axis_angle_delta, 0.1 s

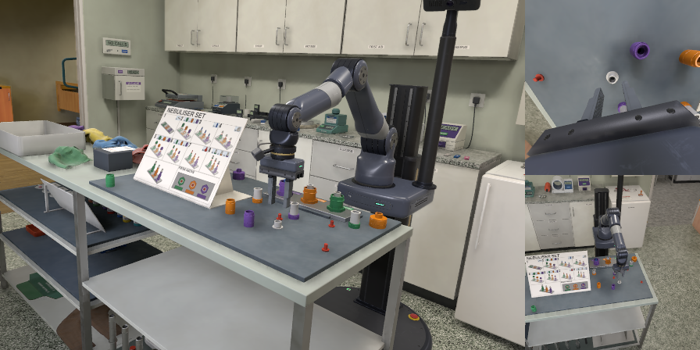R 665 10 88, 0 0 -100, 12 -99 0, 36. Base. Camera 1493 634 421, -75 -62 -25, -65 76 6

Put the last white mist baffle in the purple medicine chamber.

position: 0.0 0.1 -1.0
base: 0.0 0.0 0.0
